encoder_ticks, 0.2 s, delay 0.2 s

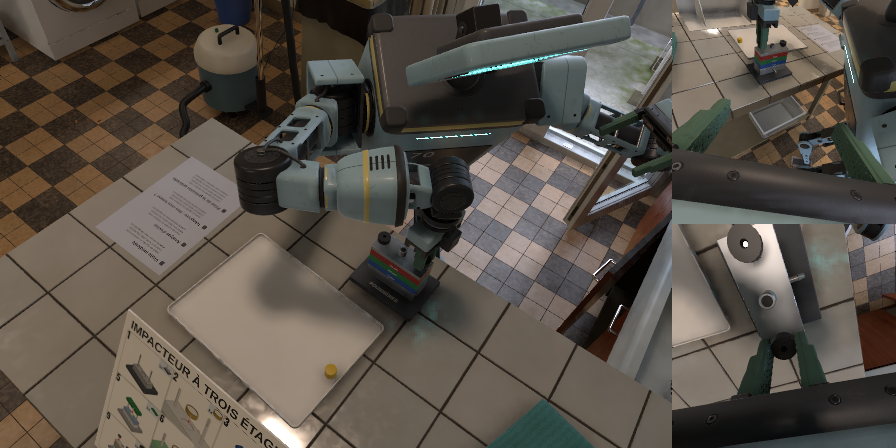R joints 135 35 -87 114 -73 96 -136, 426 -123 139, 1 0 -100, -59 81 -1, 25. L joints 60 64 19 123 -40 92 -25, 316 283 287, 5 -89 -45, -100 -4 -3, 110. Torso joints 390. Base. Camera 949 -439 950, -60 15 -78, 16 98 6
3587,2446,1057,3343,1222,3137,498,25,2734,2777,2269,3444,1592,3090,1760,110,390,0,0,2048

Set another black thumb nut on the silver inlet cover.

3578,2449,1052,3348,1212,3131,499,17,2734,2777,2268,3444,1591,3090,1760,110,390,0,0,2048
